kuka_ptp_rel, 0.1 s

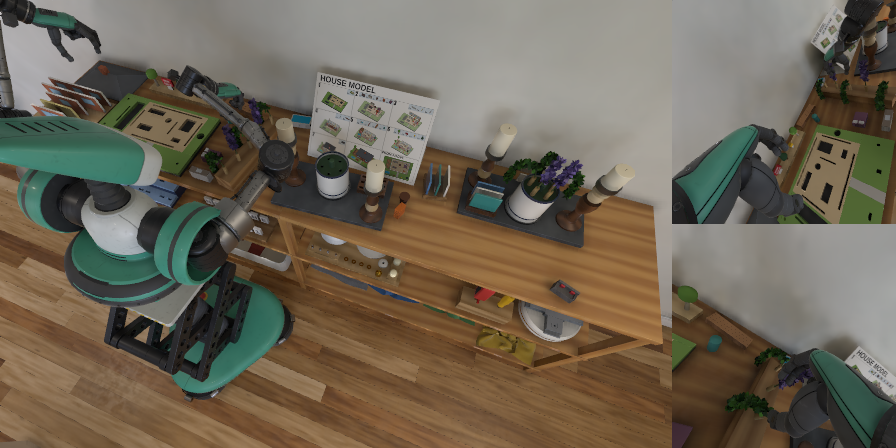R joints 101 15 -70 92 49 -105 73, 568 17 1000, 1 -4 -100, 99 -16 1, 44, tips 15 17 125, 24 76 125, 6 76 125, -10 40 66, -21 39 60. L joints 107 69 -41 78 97 -108 -20, 478 429 1178, 1 0 -100, -82 58 -1, 64, tips 14 -7 125, 24 -86 126, 7 -86 125, -10 -40 66, -21 -39 60. Torso joints 174. Base. Camera -137 -660 1815, 45 20 -87, 37 -93 -2

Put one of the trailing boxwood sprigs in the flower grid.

R: PTP_REL {A1 -0.33, A2 0.06, A3 -0.09, A4 0.25, A5 -0.16, A6 -0.01, A7 0.33}
R: GRIP(44.6)
L: PTP_REL {A1 0.00, A2 0.03, A3 0.02, A4 0.05, A5 0.03, A6 -0.01, A7 0.02}
L: GRIP(64.2)
